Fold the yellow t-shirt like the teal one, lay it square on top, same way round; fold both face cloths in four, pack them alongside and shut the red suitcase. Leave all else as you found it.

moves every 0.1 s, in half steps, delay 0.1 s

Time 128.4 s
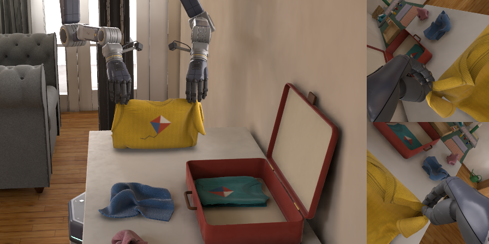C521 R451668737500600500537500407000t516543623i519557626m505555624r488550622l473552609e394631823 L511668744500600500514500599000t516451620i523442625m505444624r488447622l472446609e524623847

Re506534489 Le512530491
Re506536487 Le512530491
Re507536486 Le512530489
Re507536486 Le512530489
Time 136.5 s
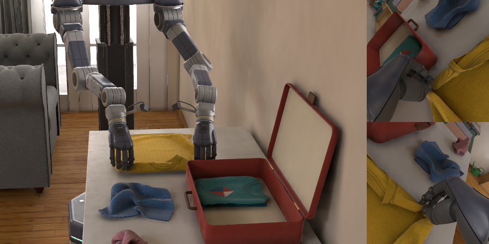C521 R456710691500600500529500404000t514544622i523555625m504557625r487553622l473555609e410662785 L517710698500600500506500600000t515452621i521441626m504444625r488445622l472444609e519652802

Rt501488503i497505500m500504501r500507500 Lt500517504m500495500l500494500
Rt501490503i498505501r500504500l500504500 Lt500513502i501498500
Rt500497501i500502501 Lt500504501m500499500
Lt500499500
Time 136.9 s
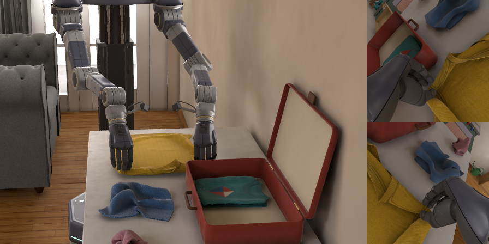C521 R456710691500600500529500404014t515532625i520561626m504560626r488560622l472562609e410662785 L517710698500600500506500600014t515469625i521440625m504439625r488440622l472438609e519652802

Rt500499500i501501500m500502500r500503500l500503500 Lt500501500i500497500m500498500r500497500l500497500
R497498503t500499500 L498496506t500501499
Lt500502500r500498500
R499498504i500501500
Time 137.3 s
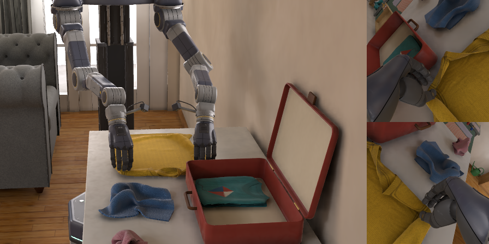C521 R456710691500600500528500404016t515532625i521562626m504562626r488563622l472565609e410663785 L517710699500600500506500600017t515469624i521437625m504437625r488437622l472435609e519653803

R499498504
hold
Rt500497500i500503500m500503500r500503500l500503500 Lt500502500i500498500m500498500r500497500l500498500
R499498504 L498498506
R498496506t500495500i500505500m500505500r500505500l500505500 Lt500505500i500495500m500495500r500495500l500495500
L498496506r500497500
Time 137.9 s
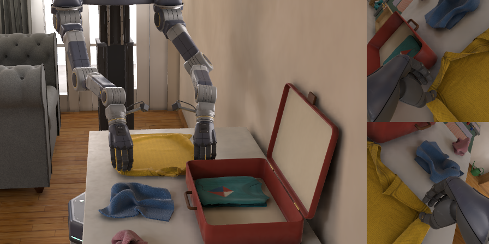C521 R456710692500600500528500404022t515529625i521565626m504565626r488566622l472568609e410663786 L517710699500600500506500600021t515471624i521435625m504435625r488434622l472432609e519653803

R496490505t500495500i500505500m500505500r500505500l500505500 L498486506t500505500i500495500m500495500r500495500l500495500
R495476507 L499474508r500497500
R495462507t500495500i500504500m500504500r500504500l500504500 L499462508t500504500i500496500m500496500r500496500l500496500e516490501
R495452509 L501454509t500503500m500497500e518486502
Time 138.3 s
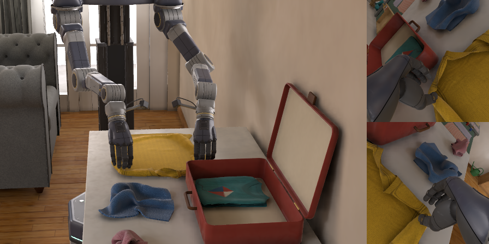C521 R455706693500600500529500404032t515524625i521570626m504570626r488571622l472573609e409664786 L517706700500600500506500600031t515476624i521430625m504430625r488429622l472427609e522653804

R494448511 L500448513r500498500
R495450515 L500450517
R494456517 L500454519t500501500
R495458520 L500458519
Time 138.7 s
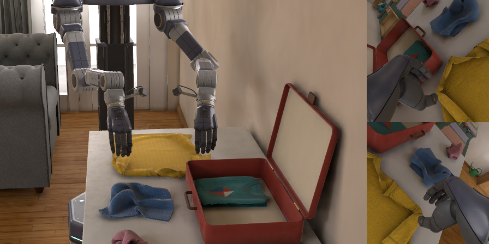C521 R454695695500600500528500404036t515521625i521572626m504572626r488572622l472574609e409664786 L518695703500600500506500600035t515478624i521428625m504428625r488427622l472426609e526652806

R494464517 L498464518
R495474513 L497472516
R497484509 L499484510
R498492506
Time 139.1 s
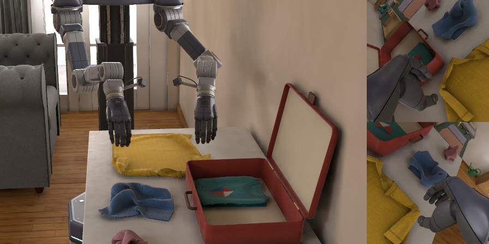C521 R454689698500600500528500404036t515521625i521572626m504572626r488573622l472574609e409665787 L518689705500600500506500600036t515479624i521428625m504428625r488427622l472426609e529652808

hold
hold
hold
R501498503496500499500t500499500i500501500m500501500r500501500l500501500 L495496502498500499500t500501500i500499500m500499500r500499500l500499500
R505498504494500498500t500498500i500502500m500503500r500502500l500503500 L490496503494500500500t500503500i500497500m500497500r500497500l500497500
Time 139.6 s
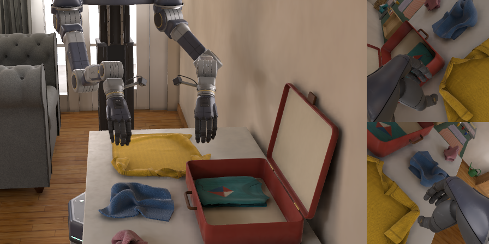C521 R454689698501600499528499404036t515521625i521572626m504572626r488573622l472575609e409665787 L518689705500600499506501600036t515479624i521428625m504428625r488427622l472425609e529652808

R509498505492498497500t500497500i500503500r500503500l500503500 L485498505491500501500
R511498506489498496500 L483500505489502500500t500504500i500496500m500496500r500497500l500496500
R513500506487498495500t501496500i500504500m500504500r500504500l500504500 L482500504487502500500t500504500i500496500m500497500r500497500l500496500
R514500507485498495500t501498500i500502500m500502500r500502500l500502500 L479500505485502501500m500497500r500497500
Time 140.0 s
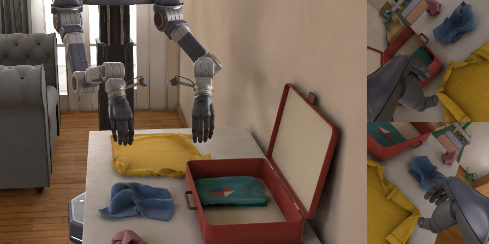C521 R457689699503600492530491405042t515518625i521575626m504575626r488576622l472578609e409669790 L514689706499600491507509599044t515483624i521423625m504423625r488423622l472421609e529656812

R514500507485500495500t500495500i500505500m500505500r500505500l500505500 L479500505484502503500t500504500i500496500m500496500r500495500l500496500
R513502506485500495500t500497500i500502500m500502500r500502500l500502500 L481500506482502502500e503522522
R513500506485498495500t500494500i500506500m500506500r500506500l501504500 L481500506483502500500t500505500i500495500m500495500r500495500l501496500
R511500506485498495500t500497500i500502500m500502500r500502500 L483502505485500501500i500497500m500497500r500497500
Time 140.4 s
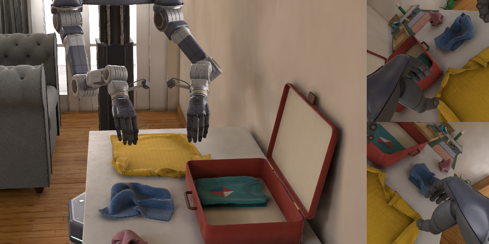C521 R460689699507598480530479407051t515514625i521580626m504580626r487580622l472582609e407673795 L510689706498598479508521597053t514487624i521419625m504419625r487418622l472417609e530662817

R510502508485498495500t500494500i500506500m500506500r500506500l501503500 L483502505484500503500t501506500i500495500m500495500r500495500l500495500
R508504507483498494500t500497500i500503500m500503500r500503500l500503500 L483502505485502501500t501503500i500497500m500497500r500497500l500497500
R507504505483498494500t500494500i500507500m500507500r500507500l500505500 L485502505485502501500t500505500i500495500m500495500r500495500l500495499
R507502505485498495500i500504500m500504500r500504500 L488502504483502500500t500503500
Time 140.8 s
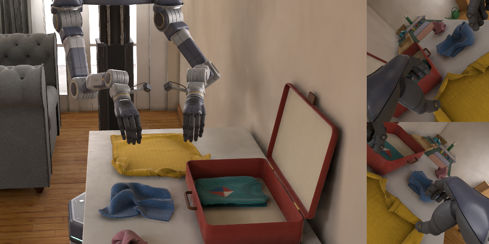C521 R463690700511594468530466411062t515509625i521585626m504585626r487586622l473587609e406677799 L507690706496595468508533594062t515492624i521414625m504414625r487414622l472412609e528668822

R506504506485498495500t500494500i500506500m500506500r500506500l500504499 L488504504482502502500t500506500i500494500m500494500r500494500l500495498
R506504506485498495500t500495500i500504500r500504500l500505498 L488504504484502503500t500504500i500497500m500497500r500497500l500498500
R504506506485498495500t500494500i500505500m500505500r500506500l500506498 L490504505485502501500t500506500i500495500m500494500r500495500l500497499
R504506506485498495500t500495500i500505500m500505500r500505500l499507497 L490506505483502500500
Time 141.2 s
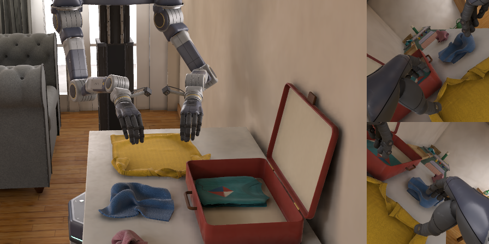C521 R464691700515590458530455416075t515502625i522592626m504592626r487592622l473592608e404681804 L505691706494590456509544589074t515498625i522409625m504409625r487408622l472407608e526673827

R502506505486498493500t500495500i499505500m500505500r500505500l499506498 L492506506483502500500t500506500i499494500m500494500r500494500l500495498
R502506505486500493500t500495500i499505500m500506500r500505500l500505498 L494506506485502501500
R501506503485500495500t500496500i500504500r500504500 L492506504484502503500t500505500i500495500m500495500r500495500l500495498
R501506503485498495500t500495499i500505499m500506499r500505500l500504498 L492508504484502503500t500504500i500496500m500496500r500496500l500496498
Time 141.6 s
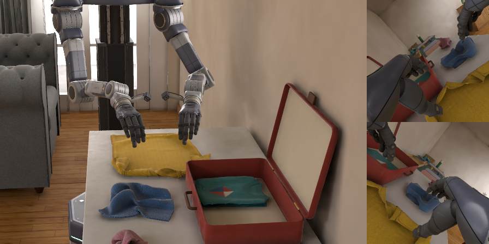C521 R466692700520583448529445422088t515495625i521598626m504598626r487599622l472599605e402683808 L503692707492583445510555583086t515504625i521402625m504403625r487402622l472402606e524677832

R499508504485498495500 L496510505485502501500t500505500i500496500m500495500r500495500l500496498
R501508504483498494500t500495499i500505499m500505500r500505500l500504498 L497508503483502500500i500496500m501496500r500496500l500497498
R501510504483498494500 L497508503482502502500t500504499i500496499m501495500r500495500l500497498
R499512504485498495500m500502500l500502499 L497510503485500501500l500497498
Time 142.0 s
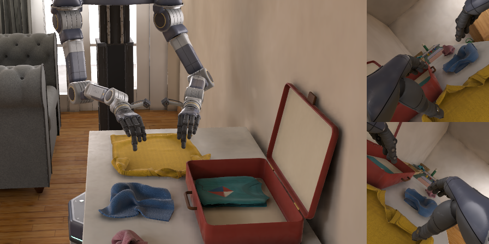C521 R466694700524576439527434430096t515490624i521604625m504604626r487604622l472603603e401686813 L503694707491576435510566575096t515509624i521397625m504397625r487396622l473400605e524678836

R497514503489500496500t501498500i500501500m500502500r500503500l500502499 L499514504489500502500t500503499i500497499m500497500r500497500l499495498
R497518503491500497500 L497520503491502501500
R497532501 L503530503i500499500
R496540501 L501540503
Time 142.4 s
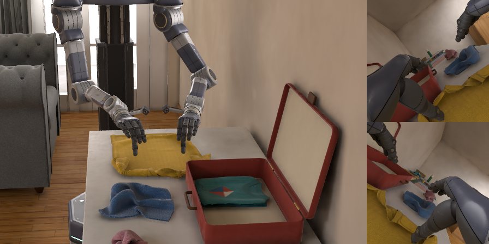C521 R466699701526571434526429434096t515488623i521605624m504606626r487607622l472604602e404686817 L503699707490571430510571570096t515512623i521394624m504394625r487393622l472396602e528676836

R496532501 L502534501
R497524503 L501522503
R497512503 L499510502
hold
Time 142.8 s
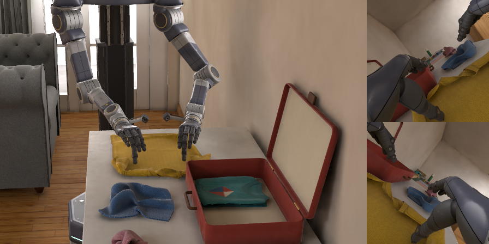C521 R466705701526571434526429434096t516488623i521605625m504606626r487607622l472605602e408686820 L503705707490571430510570570096t515512623i521394624m504394625r487393622l472396602e530674835

R497498501
hold
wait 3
R497496501
hold
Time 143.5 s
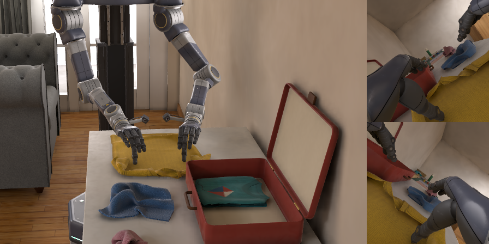C521 R466705701526571434526429434096t516488623i521605625m504606626r487607622l472605602e409686820 L503705707490571430510570570096t515512623i521394624m504394625r487393622l472396602e530674835

hold
hold
R492498497 L504498501498498499500
R487498494500502500500 L509498499498496499500
R482498490500506500500 L515500495500494500500
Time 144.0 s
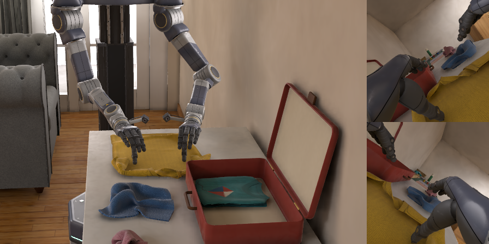C521 R465705700526571434526429434096t516488623i521605625m504606626r487607622l472605602e408686820 L504705707491571430510571570096t515512623i521394624m504394625r487393622l472396602e529675835

R480498485500508500500 L522500493500492500500
R475498481500508500500 L527498490500492500500
R471496479498510499500 L531498490500490500500
R469498479498512499500 L533498490500490500500
